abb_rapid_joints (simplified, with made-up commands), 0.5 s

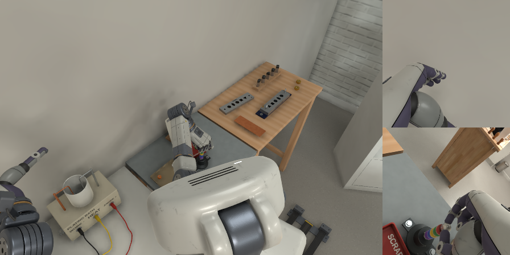R joints 41 7 52 67 -62 -116 111, 407 -556 112, 0 0 -100, -99 -13 0, 4, tips 18 33 106, 18 59 108, 7 45 63, -10 43 56, -22 42 51. L joints 55 22 -33 129 12 -71 119, 557 24 620, 51 -86 -3, -85 -50 -16, 96, tips 15 12 123, 21 -106 124, 4 -106 125, -13 -107 122, -28 -104 102. Torso joints 900. Base. Camera 22 145 1098, 37 -58 -73, -85 -53 0
T_ROB_R: MoveAbsJ [41.3,7.5,52.2,67.0,-62.3,-115.6,110.7], v10, fine, tool0;
T_ROB_R: g_MoveTo 3.7;
T_ROB_R: Set_thumb [17.7,33.3,106.1];
T_ROB_R: Set_index [18.1,59.0,108.2];
T_ROB_R: Set_middle [6.8,44.9,62.7];
T_ROB_R: Set_ring [-10.4,43.2,55.7];
T_ROB_R: Set_little [-22.0,41.7,50.9];
T_ROB_L: MoveAbsJ [54.5,22.1,-33.0,129.2,12.4,-71.1,118.6], v10, fine, tool0;
T_ROB_L: g_MoveTo 96.0;
T_ROB_L: Set_thumb [15.0,12.0,123.1];
T_ROB_L: Set_index [21.1,-105.7,124.2];
T_ROB_L: Set_middle [4.0,-106.2,125.3];
T_ROB_L: Set_ring [-12.6,-106.9,121.5];
T_ROB_L: Set_little [-28.2,-104.4,102.2];
Set_torso [899.9];
Set_base [0.0,0.0,0.0];

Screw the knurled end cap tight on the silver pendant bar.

T_ROB_R: MoveAbsJ [41.6,7.2,52.8,67.0,-63.0,-115.1,110.3], v10, fine, tool0;
T_ROB_R: g_MoveTo 0.0;
T_ROB_R: Set_thumb [18.7,36.3,104.1];
T_ROB_R: Set_index [19.1,55.0,106.3];
T_ROB_R: Set_middle [6.8,45.0,62.7];
T_ROB_R: Set_ring [-10.6,43.5,55.5];
T_ROB_R: Set_little [-21.3,40.8,51.7];
Set_base [0.1,0.0,0.0];
